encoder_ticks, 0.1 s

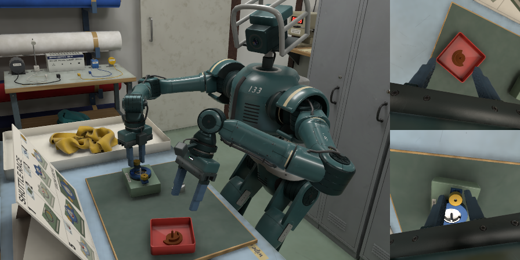R joints 83 25 -80 88 -96 96 136, 493 -82 78, 0 1 -100, -96 -28 0, 36. L joints 80 60 -66 111 -107 95 55, 495 289 152, 36 5 -93, 14 -99 0, 70. Torso joints 327. Base. Camera 847 957 659, -45 -80 -39, -88 48 3
2996,2327,1137,3050,957,3144,3599,36,2960,2726,1300,3308,830,3123,2670,70,327,0,0,2048

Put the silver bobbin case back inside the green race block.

3004,2326,1142,3050,964,3153,3601,36,2960,2727,1300,3308,830,3123,2670,70,327,0,0,2048
